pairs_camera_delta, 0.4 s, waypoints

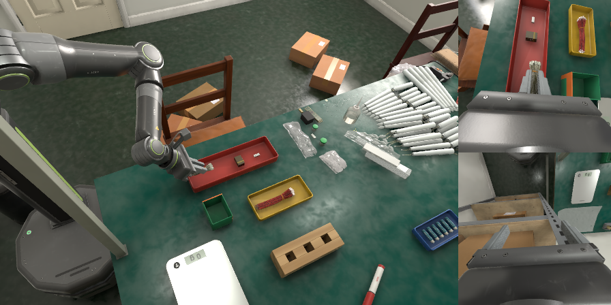R -377 214 225, -3 56 83, 91 -33 26, 110. L -88 49 901, 59 25 77, 44 71 -56, 12. Camera 857, 3 -56 -83

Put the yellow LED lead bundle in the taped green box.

R: position x=+0 y=+0 z=+0 | L: position x=+18 y=+28 z=-49 rotation rx=-20.6 ry=-13.8 rz=+4.6 grip=-12
